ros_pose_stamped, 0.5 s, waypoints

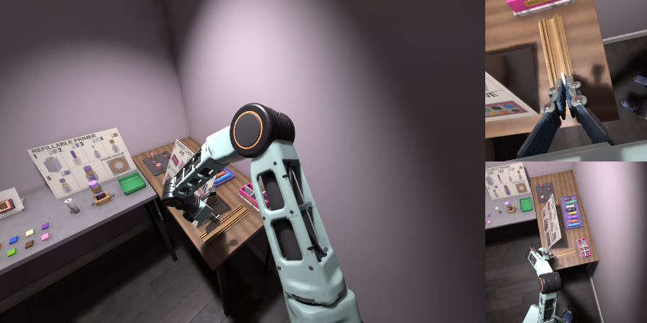R 494 206 126, 31 -33 -89, -75 -66 -1, 3. Base. Head -5 35. Camera 8 128 761, 81 -7 -58, -8 -100 0
pose: {position: {x: 0.4939, y: 0.2057, z: 0.1259}, orientation: {x: 0.885, y: -0.403, z: 0.215, w: 0.091}}
gripper: {position: 0.0026}
base: {forward: 0.0000, left: 0.0000, turn_left: 0.000}
head: {pan: -0.084, tilt: 0.614}

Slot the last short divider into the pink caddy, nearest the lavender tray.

pose: {position: {x: 0.5196, y: 0.1373, z: 0.2994}, orientation: {x: 0.920, y: -0.322, z: 0.214, w: 0.068}}
gripper: {position: 0.0000}
